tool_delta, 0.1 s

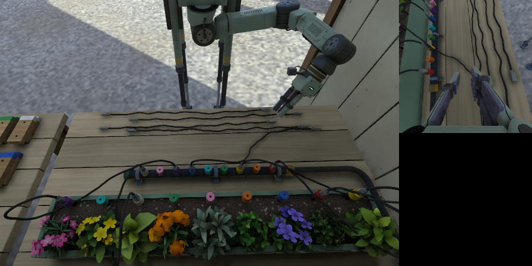R 288 582 484, -51 81 -28, 7 36 93, 24. Base. Camera 716, -2 83 55, 100 2 0

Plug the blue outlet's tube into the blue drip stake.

R447508467485479503500 B500500500
